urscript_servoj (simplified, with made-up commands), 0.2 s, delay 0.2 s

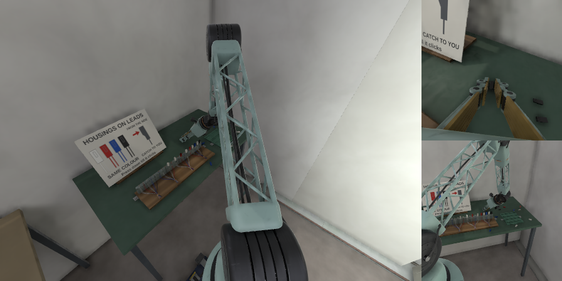R joints 44 60 101 95 40 -153, 810 -461 29, 67 25 -70, 35 -94 0, 19. Torso joints 181. Camera 35 145 820, 49 -58 -64, -76 -64 0
servoj([0.7766, 1.0433, 1.7699, 1.6588, 0.7034, -2.6740])
rq_move(228)
set_torso([0.181])

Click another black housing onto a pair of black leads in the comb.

rq_move(255)
